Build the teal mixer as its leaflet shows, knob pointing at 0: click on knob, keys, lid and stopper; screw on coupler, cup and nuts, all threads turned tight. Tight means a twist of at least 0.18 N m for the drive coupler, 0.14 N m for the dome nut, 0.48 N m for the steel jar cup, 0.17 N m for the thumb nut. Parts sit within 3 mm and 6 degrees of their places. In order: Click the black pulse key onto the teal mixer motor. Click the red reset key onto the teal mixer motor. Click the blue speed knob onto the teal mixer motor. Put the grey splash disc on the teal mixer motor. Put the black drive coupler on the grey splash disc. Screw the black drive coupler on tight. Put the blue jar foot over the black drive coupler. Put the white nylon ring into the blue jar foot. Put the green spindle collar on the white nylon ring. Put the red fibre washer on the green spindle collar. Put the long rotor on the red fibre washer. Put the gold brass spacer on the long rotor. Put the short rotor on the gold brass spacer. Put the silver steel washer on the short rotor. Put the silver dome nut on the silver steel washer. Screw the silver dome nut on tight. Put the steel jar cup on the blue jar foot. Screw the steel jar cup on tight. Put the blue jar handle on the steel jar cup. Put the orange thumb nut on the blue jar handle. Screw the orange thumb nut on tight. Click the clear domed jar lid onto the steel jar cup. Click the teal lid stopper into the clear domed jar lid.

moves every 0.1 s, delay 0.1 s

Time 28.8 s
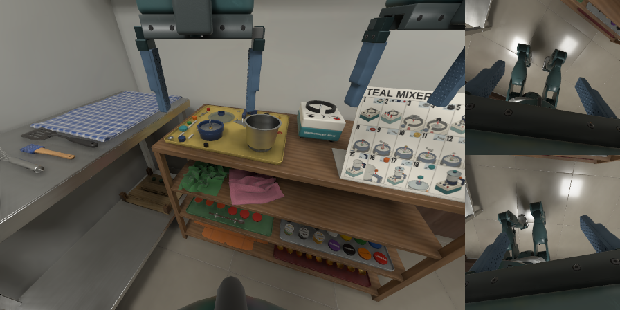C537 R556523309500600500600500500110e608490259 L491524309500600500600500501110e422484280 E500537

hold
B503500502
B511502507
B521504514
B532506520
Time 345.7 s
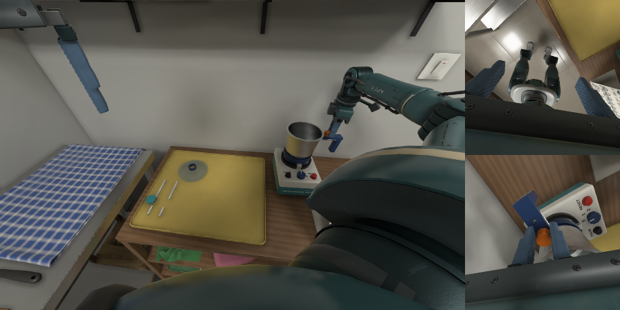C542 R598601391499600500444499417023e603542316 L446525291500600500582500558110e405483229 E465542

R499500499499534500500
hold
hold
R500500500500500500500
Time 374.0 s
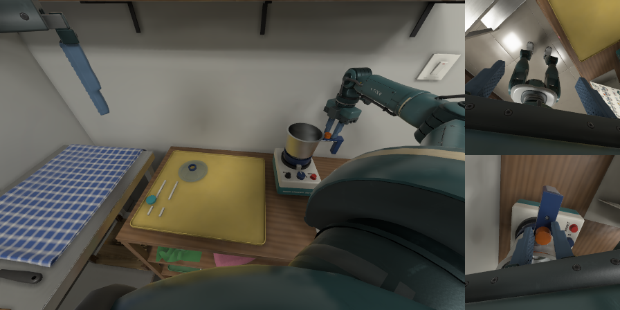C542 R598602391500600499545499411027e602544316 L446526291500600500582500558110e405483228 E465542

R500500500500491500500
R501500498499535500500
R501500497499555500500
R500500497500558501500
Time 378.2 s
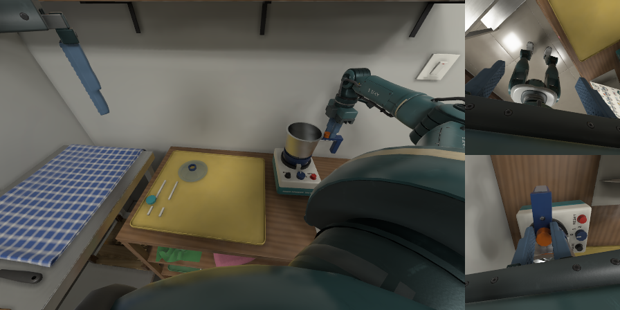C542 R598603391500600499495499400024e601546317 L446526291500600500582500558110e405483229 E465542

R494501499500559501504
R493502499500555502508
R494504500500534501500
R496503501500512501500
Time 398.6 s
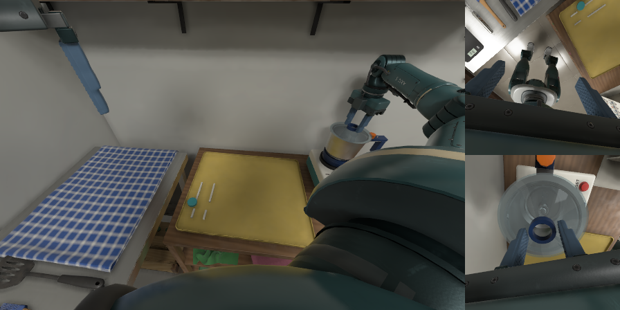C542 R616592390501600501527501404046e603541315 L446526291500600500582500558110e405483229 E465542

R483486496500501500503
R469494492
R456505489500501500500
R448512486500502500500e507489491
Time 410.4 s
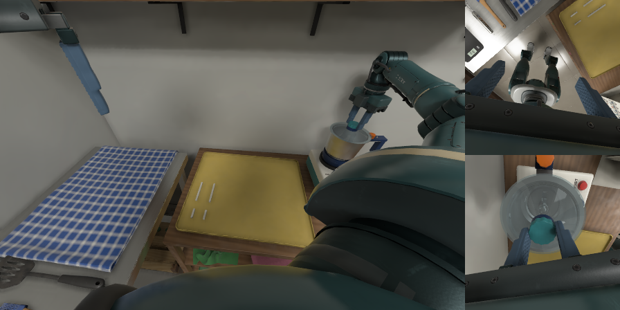C542 R616590390501600501526501403038e603542316 L446526291500600501582500558110e405483229 E465542

R500496499
hold
hold
R499496499
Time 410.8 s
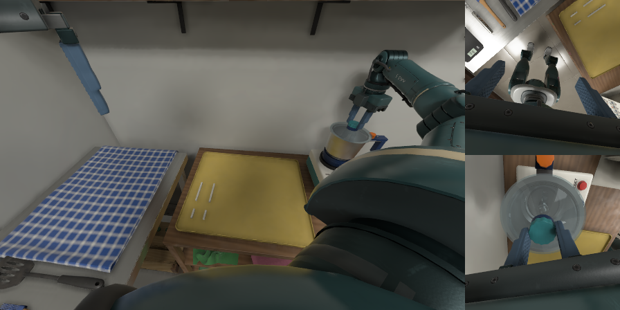C542 R616590390500600500526500403038e602542316 L446526291500600500582500558110e405483228 E465542

hold
hold
R501497499500503501500
R502497499500506501500
R501500499500505500500
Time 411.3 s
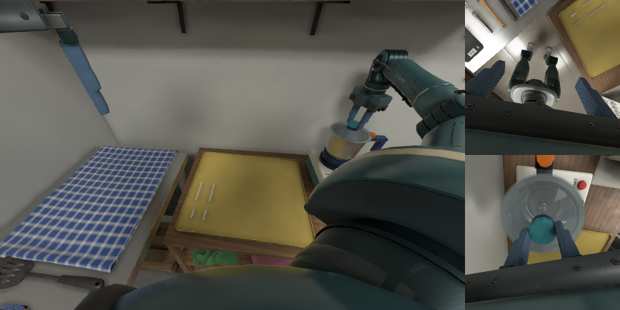C542 R616590390500600500524500403038e602542316 L446526291500600500582500558110e405483228 E465542

R499503499
hold
L500501500
hold
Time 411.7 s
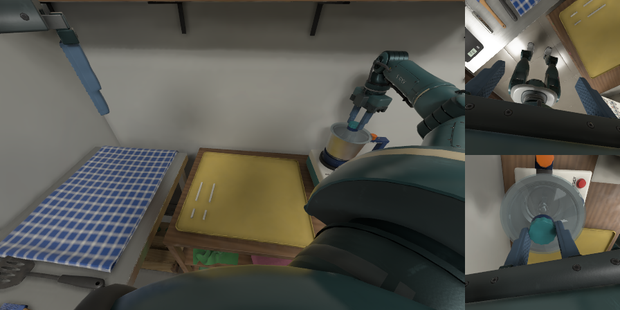C542 R616590390500600500520500402038e603542316 L446526291500600500582500558110e405483229 E465542

hold
hold
R499500500499500500510
R499500500499500500509
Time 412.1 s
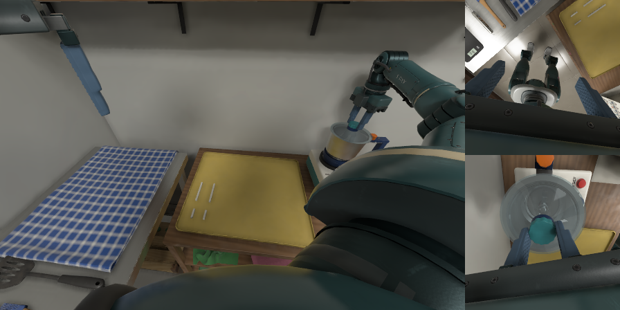C542 R616590390500600500520500402040e602542316 L446526291500600500582500558110e405483229 E465542

hold
hold
R501499499
R501492499
R501482500501500499523
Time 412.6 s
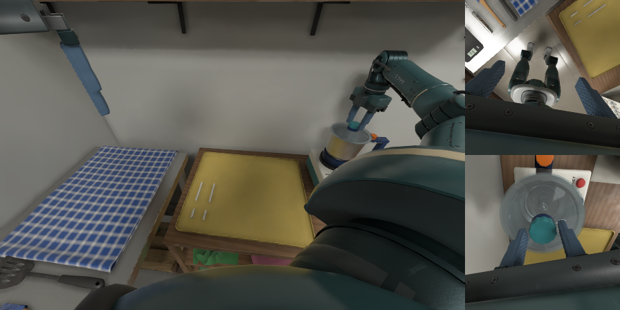C542 R616590390500600499520499402047e602542317 L446526291500600500582500558110e405483229 E465542

R501474502507500496500
R501471504512500493500
R501475502511500493500
R500482502508500496500
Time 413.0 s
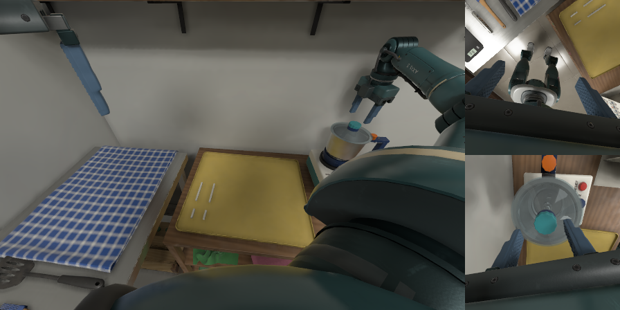C542 R617580391506599509520508402068e606536311 L446526291500600500582500558110e405483228 E465542

R500491502504500498500
hold
hold
hold
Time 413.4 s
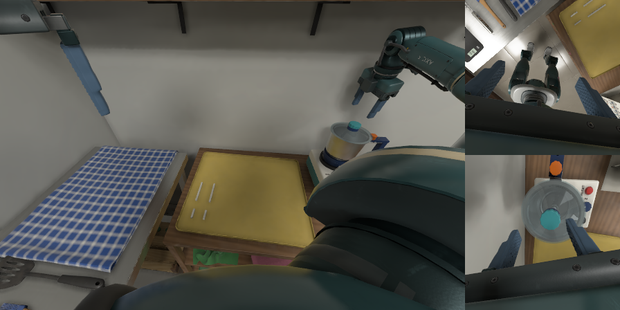C542 R617575391511598516521514403070e608531308 L446526291500600500582500558110e405483228 E465542

hold
hold
hold
hold
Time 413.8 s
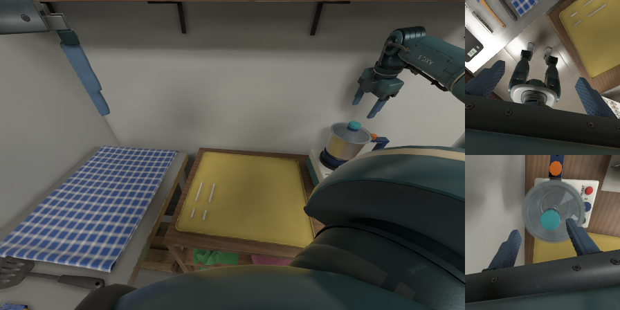C542 R617575391510598516521514403070e608531308 L446526291500600500582500558110e405483228 E465542

hold
hold
hold
hold
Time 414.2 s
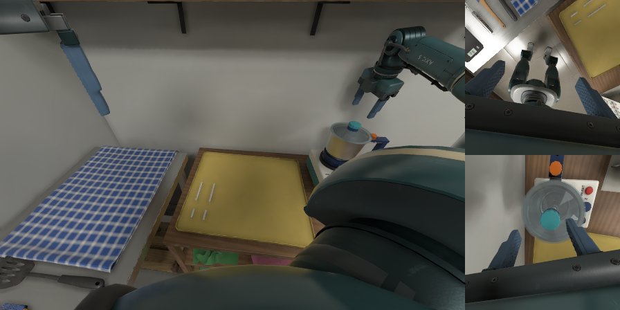C542 R617575391510598516521514403070e608531308 L446526291500600500582500558110e405483228 E465542

done
